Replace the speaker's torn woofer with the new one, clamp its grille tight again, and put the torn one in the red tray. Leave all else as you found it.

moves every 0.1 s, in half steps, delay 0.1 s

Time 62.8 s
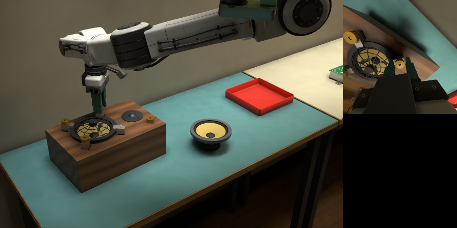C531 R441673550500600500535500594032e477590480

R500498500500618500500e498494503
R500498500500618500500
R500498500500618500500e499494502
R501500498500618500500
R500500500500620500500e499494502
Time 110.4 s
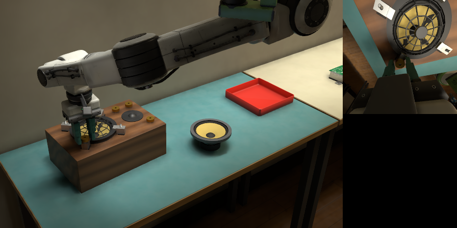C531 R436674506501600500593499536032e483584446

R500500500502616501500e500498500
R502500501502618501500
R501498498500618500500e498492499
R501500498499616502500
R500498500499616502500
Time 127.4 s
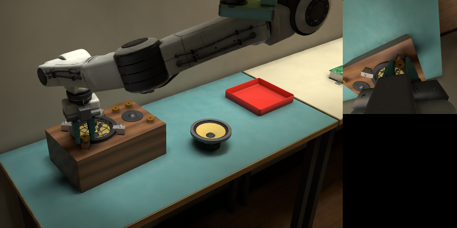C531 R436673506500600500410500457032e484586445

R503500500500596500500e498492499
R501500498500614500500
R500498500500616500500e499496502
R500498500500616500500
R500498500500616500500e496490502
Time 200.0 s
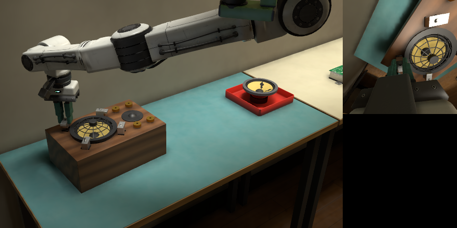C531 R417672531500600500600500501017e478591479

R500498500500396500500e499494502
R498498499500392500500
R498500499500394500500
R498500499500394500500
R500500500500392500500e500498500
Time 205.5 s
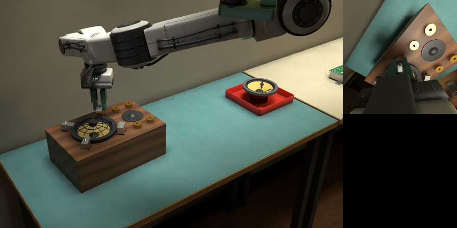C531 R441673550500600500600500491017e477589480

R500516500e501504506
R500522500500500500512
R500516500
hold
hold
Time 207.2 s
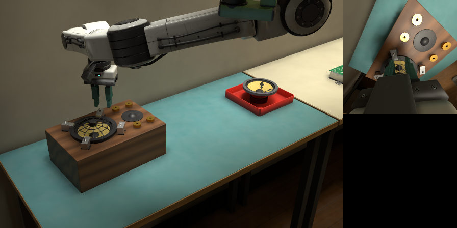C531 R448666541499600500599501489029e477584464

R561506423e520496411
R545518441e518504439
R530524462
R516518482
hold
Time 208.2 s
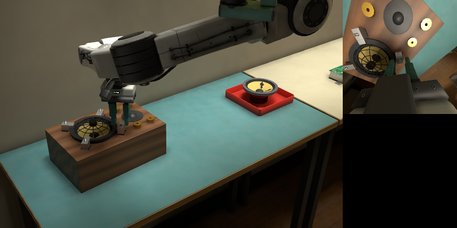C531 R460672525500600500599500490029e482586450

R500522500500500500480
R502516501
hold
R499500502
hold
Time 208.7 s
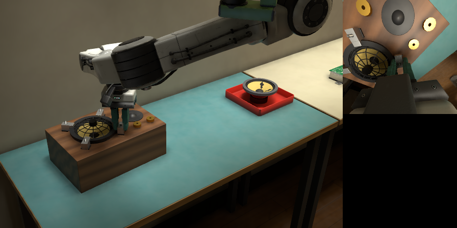C531 R460676525500600500599500490018e482588451

hold
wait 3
R500488500
R500478500500492500500
R501480498500456500500e500492497
R503492500500418500500e502504497
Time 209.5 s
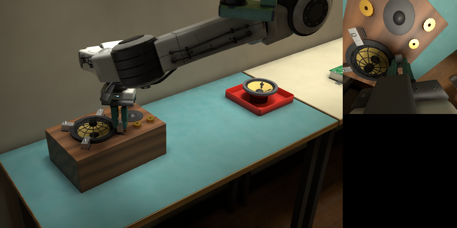C531 R460673525500600500600500496017e482586450

R503498500500400500500e505514496
R502500501500396500500
R502500501500394500500e506518495
R502500501500394500500
R502498501500394500500e507520498
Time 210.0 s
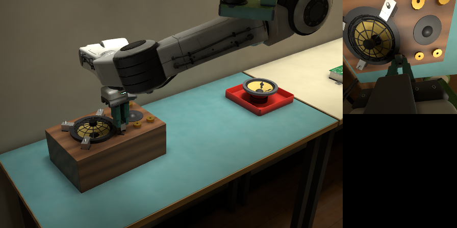C531 R460673525500600500563500577017e483591449

R502500501501400498500
R500504500500436500500e504510498
R500510500500476500500
R502518501
R503522500500500500512
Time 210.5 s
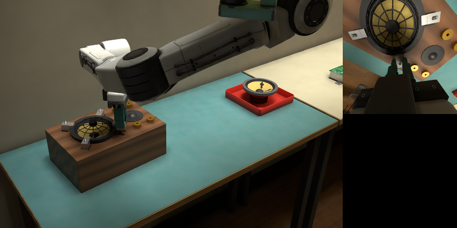C531 R460674526500600500510500599017e484594449

R501516498
hold
R500502500
hold
hold
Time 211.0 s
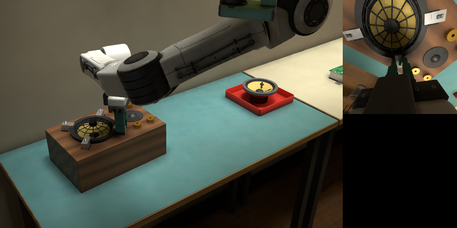C531 R461677526500600500511500599026e485596450

hold
hold
hold
R500486500
R500472500
R500466500
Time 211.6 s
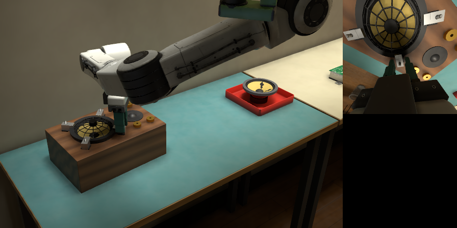C531 R460674526500600500510500599029e485594449

R504470501500494500505
R511476508500464500500e498492499
R518480516500430500500e499502504
R530488527500412500500e501516513
R539498531500408500500e503526517
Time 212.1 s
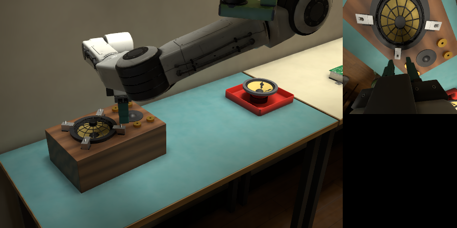C531 R464668529500600500468500595034e484594450

R541510532500408500500e506534519
R534520528500408500500e509540519
R521526518500408500500e513544517
R510524507500414500500e515540506
R503514502500446500500
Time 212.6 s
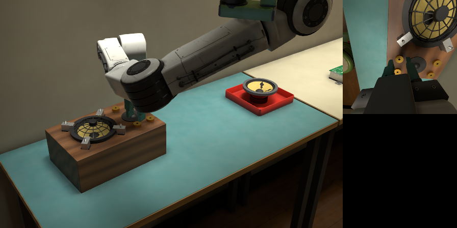C531 R471673535500600500409500540034e487604454

R502504501500480500500
hold
hold
R501510498500496500500
R502522497500492500500
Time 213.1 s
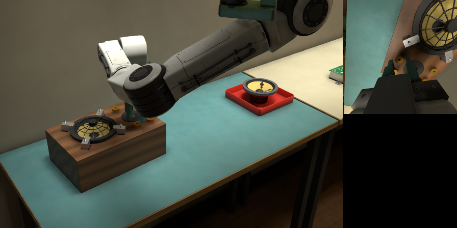C531 R472675535500600500405500531034e488606454

R501528498
R503526500500498500482
R502516501500504500500
R500506500500506500500
hold
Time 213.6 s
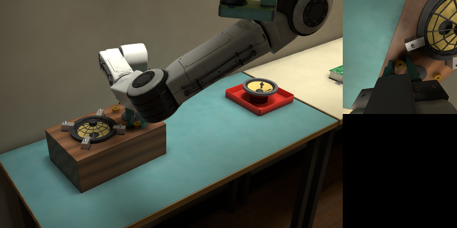C531 R472680534500600500405500531034e489609455

R500498500500502500500
hold
hold
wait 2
R500480500500500500490
R500460500500498500500e490478493
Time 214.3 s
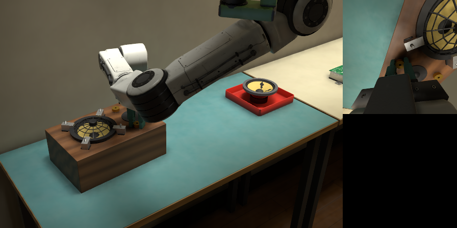C531 R472679534500600500405500531023e489608454

R496450495500486500500e490474490
R488448489500474500500
R466452475500468500500
R445462457500468500500
R426480441500468500500e506482465
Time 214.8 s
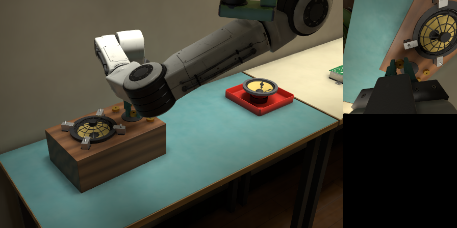C531 R467667531500600500401500513023e488603450

R418492435500466500500
R414498432500466500500
R415500433500468500500
R423504439500468500500e502492487
R433510449499468502500e500492493
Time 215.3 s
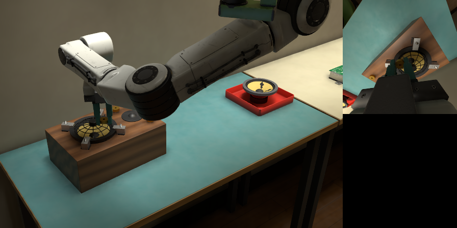C531 R445665513501600500402501483023e489601444

R453520463499468502500
R474526478499470502500
R489518492499480502500
hold
R500500500
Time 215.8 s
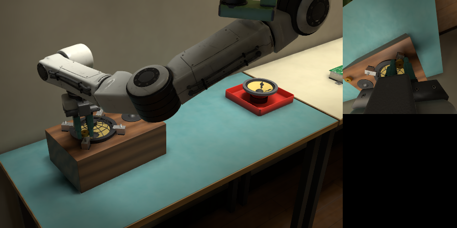C531 R436670506500600500408500460023e490602444

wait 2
R500502500
R500504500
R502510501
R502512501
R500512500
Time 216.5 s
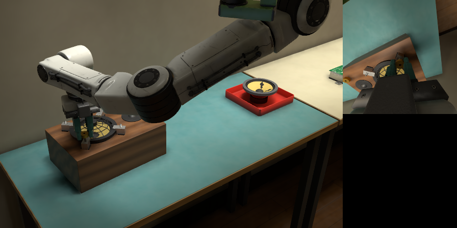C531 R436672506500600500408500460023e490603445

R500510500502508501500
R502506501502550501500e497492498
R500500500500594500500
R500500500500614500500
R500500500500618500500e491480499
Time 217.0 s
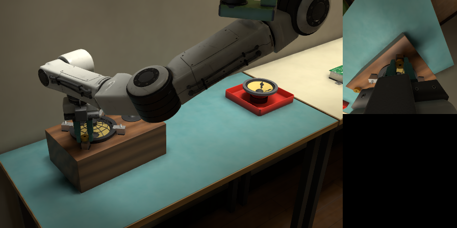C531 R436674506500600500400500504023e490602444

R500500500500620500500
R500500500500622500500e493480500
R500500500500622500500
R500500500500620500500e493482500
R500500500500620500500
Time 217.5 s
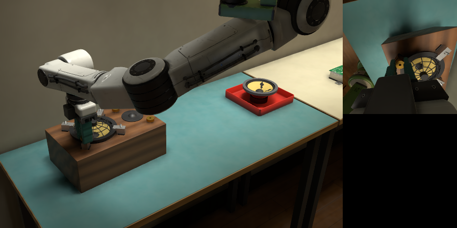C531 R436674506500600500459500591023e487596444

R500500500500620500500
R500500500500620500500e494484501
R500500500500620500500
R500500500500620500500
R500500500502620501500e496486499
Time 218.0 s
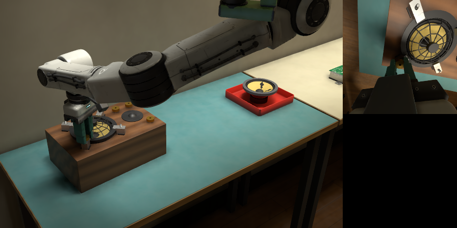C531 R436674506500600500563500578023e486593444

R500500500502620501500
R500500500500620500500
R500500500500622500500e497490500
R500500500502622501500
R500500500502620501500e497490500
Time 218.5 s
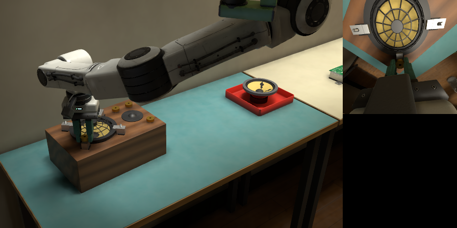C531 R436674506500600500598500478023e485590444

R500500500500620500500
R500500500500620500500
R500500500502620501500e497492500
R500500500502620501500
R500500500500612500500
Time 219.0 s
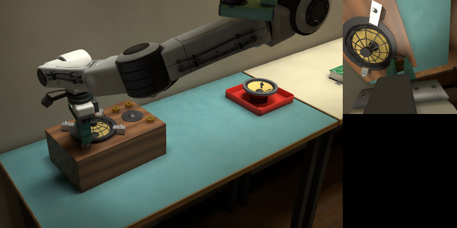C531 R436674506500600500525500403023e484588445

R500500500500572500500
R500500500502528501500e498494499
hold
hold
R500500500500504500510
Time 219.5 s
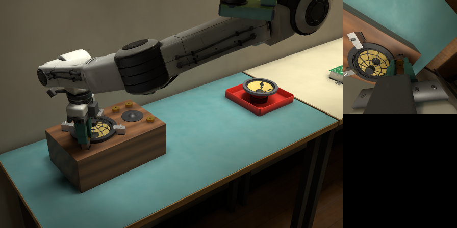C531 R436674506500600500482500402023e484587445

R500500500500506500509
hold
R502500501500494500500
R502498501500456500500
R500498500500414500500
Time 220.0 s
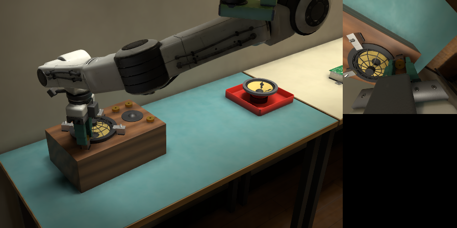C531 R436674506500600500485500401032e484588445

R500498500500392500500e502504497
R500500500500386500500
R500500500500386500500e501502498
R500500500500386500500
R500498500500388500500
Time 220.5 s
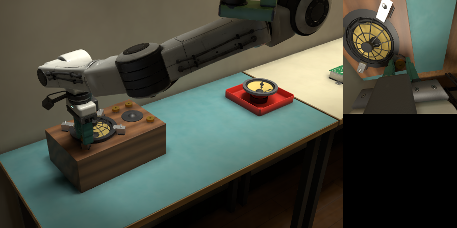C531 R436674506500600500574500433032e485589445

R502500501500388500500e503508500
R501500498500388500500
R500498500500386500500
R500498500500386500500e503508500
R500500500500388500500
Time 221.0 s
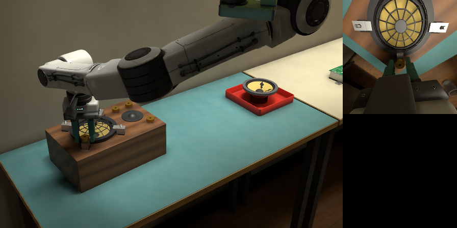C531 R436674506500600500595500530032e486592444

R501500498500388500500e503508500
R501500498501386498500
R502498501501386498500e502510501
R502500501498388499500
R499498502498388499500
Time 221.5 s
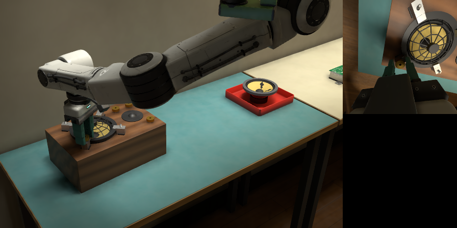C531 R436674506500600500522500597032e487595444

R500498500500386500500e506512499
R501500498500386500500
R500500500500388500500e506512499
R500500500500388500500
R500498500500388500500
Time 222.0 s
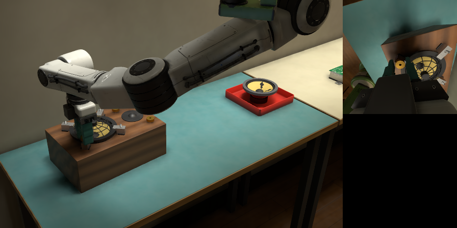C531 R436674506500600500428500569032e488599444

R502500501500388500500e506514499
R500498500500386500500
R500498500500386500500
R502500501500394500484e508518503
R500500500500430500500
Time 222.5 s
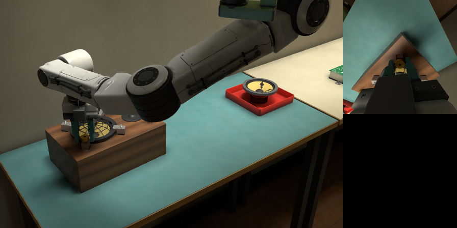C531 R436673506500600500404500473032e490604445

R500500500500468500500
hold
R500498500500506500500
R500498500500548500500
R500498500500592500500e492480497
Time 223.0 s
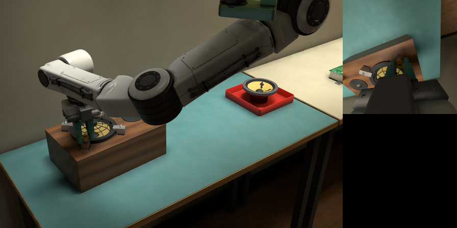C531 R436674506500600500410500457023e490604445

R500498500500616500500
R500498500500620500490e492478497
R500498500500620500500
R500498500500618500500e494482498
R500498500500618500500
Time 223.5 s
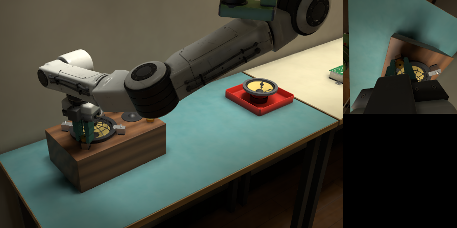C531 R436674506500600500418500557023e488599444

R500498500500620500500e494480498
R500498500502620501500
R500498500502618501500e494482498
R500498500502618501500
R500498500502620501500
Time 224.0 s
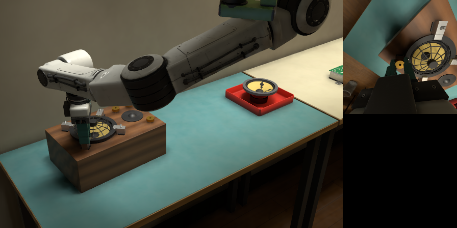C531 R436674506500600500512500599023e487594444

R500498500500620500500e496486499
R500498500500620500500
R500498500502618501500e496486499
R500498500502618501500
R500498500500620500500
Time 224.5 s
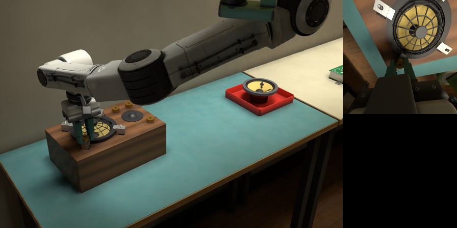C531 R436674506500600500594500535023e486591444

R500498500500620500500e496488502
R500498500502620501500
R500498500500618500500e497488500
R500498500500618500500
R502498501502620501500e497492500
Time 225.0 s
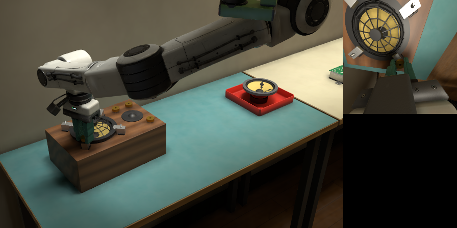C531 R436674506500600500574500433023e485589445

R502498501500620500500
R502498501500620500500e497490500
R502498501502620501500
R500498500500612500510e497492500
R500498500500574500509
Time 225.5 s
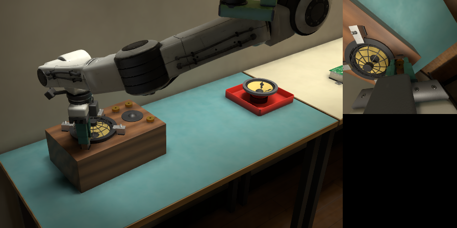C531 R436674506500600500474500403023e484587445

R500498500500534500500
hold
hold
hold
hold
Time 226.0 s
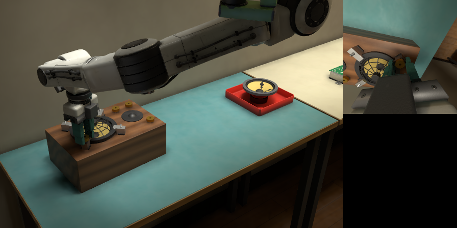C531 R436674506500600500452500412032e484587445

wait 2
R502500501500454500500
R502500501500406500500e502500497
R501498498500386500500
R498498499500386500500
R500500500500386500500e504508498
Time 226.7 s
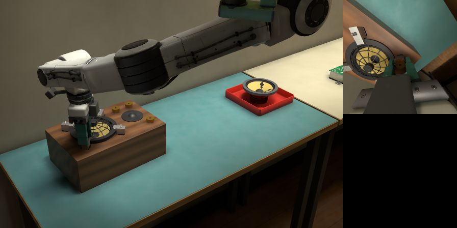C531 R436674506500600500514500401032e484588445

R500500500500386500500
R502498501500386500500e501502498
R500500500500386500500
R500498500500386500500
R501500498500386500500e503508500
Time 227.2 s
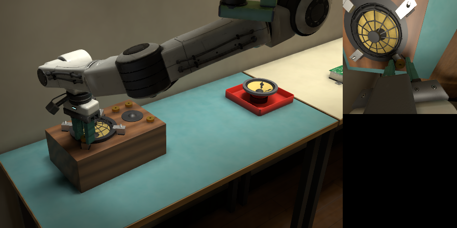C531 R436674506500600500593500463032e485591444

R501500498500386500500
R500500500500384500500
R500500500500384500500e502508501
R500498500498386499500
R500498500500386500500
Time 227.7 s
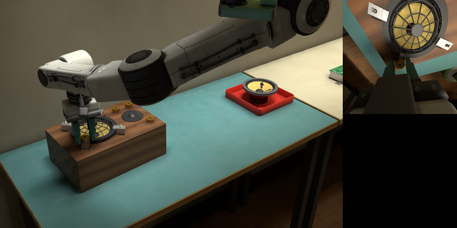C531 R436674506500600500578500562032e486593444

R502500501500386500500e504510498
R502500501500386500500
R500498500500386500500
R500498500500386500500e506512499
R500500500500386500500
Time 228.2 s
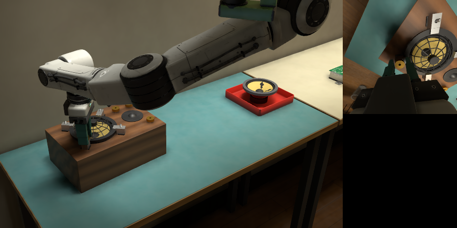C531 R436674506500600500485500599032e487596444

R502500501500386500500e504512501
R501500498500386500500
R500498500500386500500e506512499
R502500501500384500500
R500498500500384500500e507516500
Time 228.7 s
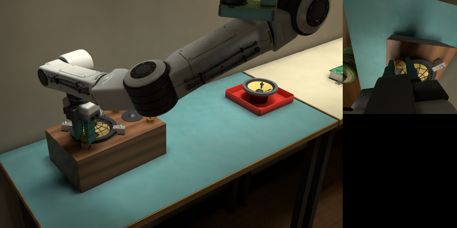C531 R436674506500600500407500536032e489600444

R500498500500392500484
R500500500500430500500
R500500500500468500500
hold
R500500500500506500500
